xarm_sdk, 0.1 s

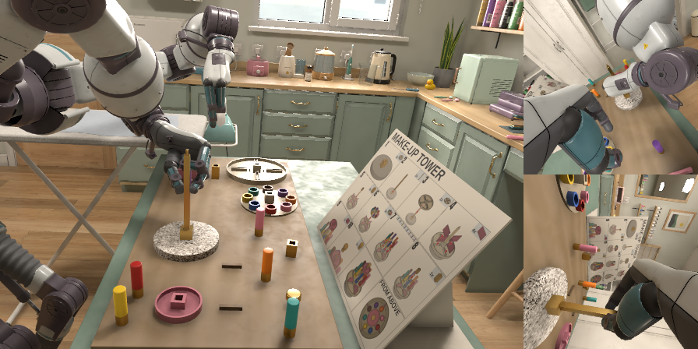R 604 -29 986, 31 -86 -41, 95 28 15, 0, tips 22 45 153, 25 71 155, 9 56 79. L 566 230 1062, -1 0 -100, -40 92 0, 20, tips 21 -30 153, 23 -86 155, 8 -54 93. Camera 907 -739 1343, -19 90 -39, 97 23 7
right.set_servo_cartesian([604.3, -28.9, 985.6, 160.1, 64.3, 88.2])
right.set_gripper_position(0)
right.move_thumb(22.3, 44.8, 153.0)
right.move_index(25.3, 71.2, 154.8)
right.move_middle(8.8, 55.8, 78.9)
left.set_servo_cartesian([565.6, 230.2, 1062.4, 179.9, -0.4, -156.3])
left.set_gripper_position(140)
left.move_thumb(21.5, -29.9, 152.9)
left.move_index(23.0, -85.6, 154.5)
left.move_middle(8.2, -54.1, 92.6)

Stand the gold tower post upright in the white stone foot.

right.set_servo_cartesian([604.1, -28.9, 983.8, 160.2, 64.3, 88.2])
right.move_thumb(25.3, 60.9, 147.9)
right.move_index(27.3, 55.6, 148.9)
right.move_middle(8.8, 55.9, 79.0)
left.set_servo_cartesian([565.5, 230.2, 1062.4, 179.9, -0.4, -156.3])
left.set_gripper_position(141)
left.move_thumb(21.6, -29.9, 152.9)
left.move_index(22.7, -86.0, 154.1)
left.move_middle(8.1, -54.1, 92.7)
